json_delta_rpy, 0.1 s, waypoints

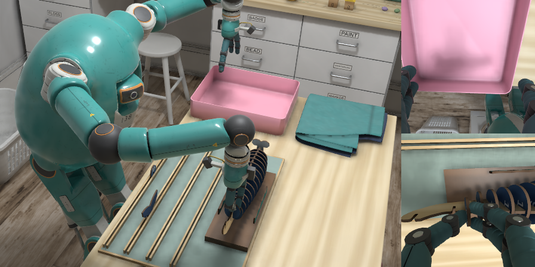R 585 -342 120, -1 7 -100, -3 100 7, 0, tips 0 -8 145, 12 9 146, -12 8 147. L 372 287 188, 0 0 -100, 0 -100 0, 126, tips 0 75 145, 12 -74 147, -12 -74 147. Base. Camera 830 -1384 1062, -25 78 -57, 94 33 4

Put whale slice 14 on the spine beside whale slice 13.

{"right": {"rotation": {"roll": 0.0, "pitch": 0.2, "yaw": 0.0}, "grip": 0.03, "thumb": {"thumb_x": 0.0, "thumb_y": -1.2, "thumb_z": -0.2}, "index": {"index_x": 0.0, "index_y": 3.0, "index_z": 0.0}, "middle": {"middle_x": 0.0, "middle_y": 3.0, "middle_z": 0.0}}, "left": {"position": {"x": -0.3, "y": 0.0, "z": 0.5}, "rotation": {"roll": 0.2, "pitch": -0.9, "yaw": 0.0}}, "base": {"forward": -0.2, "left": -0.1, "turn_left": 0.0}}
